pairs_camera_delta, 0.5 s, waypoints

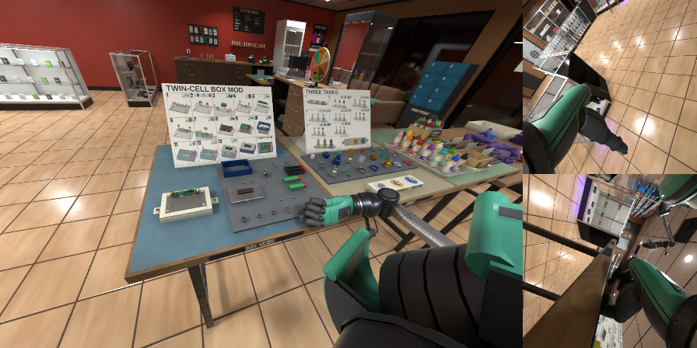R 121 102 528, -75 -14 65, -64 37 -67, 11, tips 18 27 106, 18 63 108, 7 44 68, -10 43 60, -21 40 54. L -550 44 27, -9 80 59, 95 25 -20, 96, tips 15 12 123, 21 -106 124, 4 -106 125, -13 -107 122, -28 -104 102. Base. Head -40 30. Camera 398, 9 -81 -59

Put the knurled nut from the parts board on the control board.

R: position x=+0 y=+1 z=+1 rotation rx=-12.5 ry=+6.8 rz=-13.3 grip=-2 thumb thumb_x=-1 thumb_y=+2 thumb_z=+0 index index_x=-1 index_y=+1 index_z=+0 middle middle_x=-1 middle_y=+0 middle_z=+6 ring ring_x=+0 ring_y=-2 ring_z=+5 little little_x=+0 little_y=-1 little_z=+3 | L: position x=+0 y=+0 z=+0
